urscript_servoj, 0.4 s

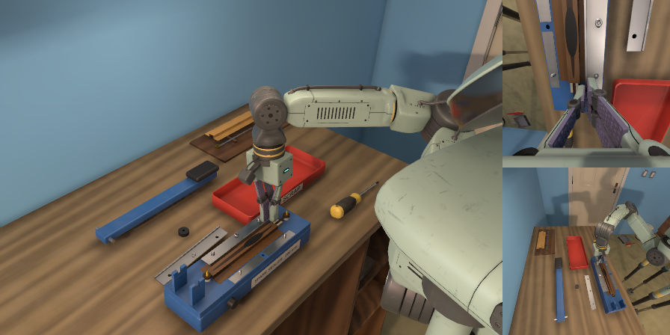R joints 57 109 -78 120 117 -95 138, 594 36 81, -11 -3 -99, 95 28 -11, 2. Torso joints 605. Base. Camera -90 548 793, 68 -45 -57, -53 -85 4
servoj([1.0032, 1.9019, -1.3565, 2.0913, 2.0486, -1.6605, 2.4121])
rq_move(251)
set_torso([0.605])
set_base([0.000, 0.000, 0.0000])

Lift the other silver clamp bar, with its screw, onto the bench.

servoj([1.0522, 1.9041, -1.3112, 2.1511, 2.0149, -1.6176, 2.4469])
rq_move(254)
